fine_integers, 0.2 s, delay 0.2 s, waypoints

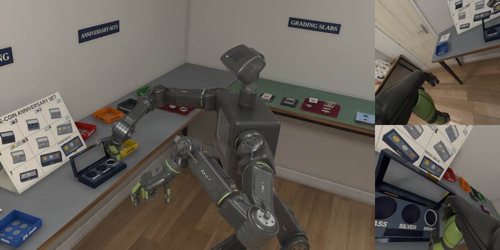R 528 -214 52, -10 -7 -99, 48 -88 1, 30, tips 16 16 107, 16 78 108, 6 43 74, -10 40 65, -21 39 57. L 382 280 202, -1 0 -100, -100 0 1, 77, tips 15 -1 125, 24 -93 125, 6 -93 125, -10 -40 66, -22 -39 60. Base. Camera 444 1219 944, -15 -88 -45, -99 13 6
52811,-21418,5163,30002,7716,-1795,2956,1605,1622,10691,1579,7821,10797,616,4335,7351,-978,4021,6462,-2137,3850,5735,38195,27954,20217,22167,-22194,-77,7658,1470,-120,12454,2379,-9254,12537,582,-9303,12550,-961,-4009,6597,-2171,-3894,5972,0,0,0

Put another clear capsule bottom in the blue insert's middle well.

52828,-22699,8349,29549,9410,-1498,3311,1506,1327,10987,1481,8015,11090,617,4340,7369,-978,4018,6599,-2138,3862,5898,38160,27976,20213,22169,-22195,-84,7627,1473,-112,12455,2373,-9210,12607,575,-9222,12549,-965,-4006,6578,-2155,-3895,5923,-2,1,1
